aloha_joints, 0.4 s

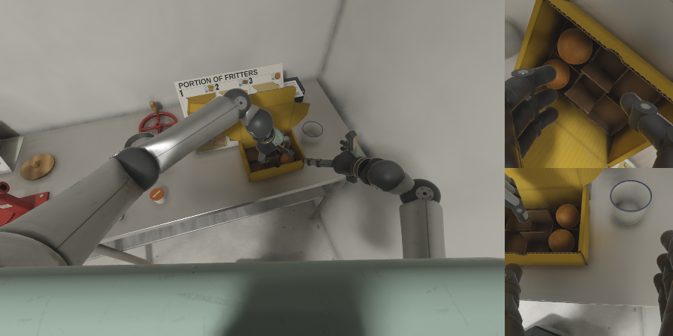R joints -10 16 17 117 -58 -42 130, 532 -261 998, 70 29 -65, 35 -94 -5, 126, tips 0 -76 145, 23 74 147, 0 74 147, -23 74 147. L joints 52 6 -62 72 -68 -44 83, 580 -91 957, 25 -27 -93, -65 66 -37, 61, tips 0 40 145, 23 -38 147, 0 -38 146, -23 -38 146. Torso joints 905. Base. Camera 122 -3 1615, 51 -1 -86, -2 -100 0
[0.903, 0.104, -1.081, 1.255, -1.187, -0.767, 1.443, 0.48, 0.000, 0.040, 0.145, 0.023, -0.038, 0.147, 0.000, -0.038, 0.146, -0.023, -0.038, 0.146, -0.180, 0.275, 0.289, 2.041, -1.010, -0.725, 2.268, 1.00, 0.000, -0.076, 0.145, 0.023, 0.074, 0.147, 0.000, 0.074, 0.147, -0.023, 0.074, 0.147, 0.905, 0.000, 0.000, 0.000]

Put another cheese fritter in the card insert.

[0.682, 0.397, -0.956, 1.687, -1.141, -0.889, 1.745, 0.48, 0.000, 0.039, 0.145, 0.023, -0.038, 0.147, 0.000, -0.038, 0.147, -0.023, -0.038, 0.146, -0.179, 0.275, 0.290, 2.039, -1.009, -0.725, 2.268, 1.00, 0.000, -0.075, 0.145, 0.023, 0.074, 0.147, 0.000, 0.074, 0.147, -0.023, 0.074, 0.147, 0.905, 0.000, 0.000, 0.000]
